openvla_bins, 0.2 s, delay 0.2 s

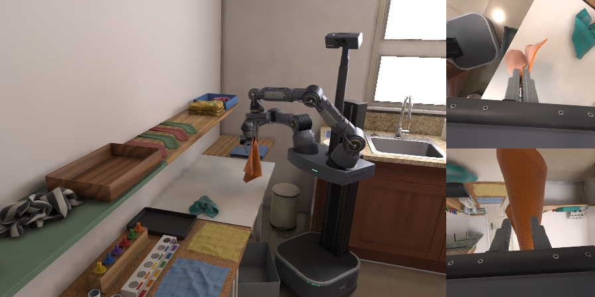R 166 16 2031, 3 73 -68, 100 0 4, 30. L 186 -82 1864, 2 99 16, -99 5 -17, 3. Base. Camera 1670, 1 -94 -33

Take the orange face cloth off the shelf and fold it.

129 117 148 125 132 129 69 128 128 128 128 128 128 1 128 128 128
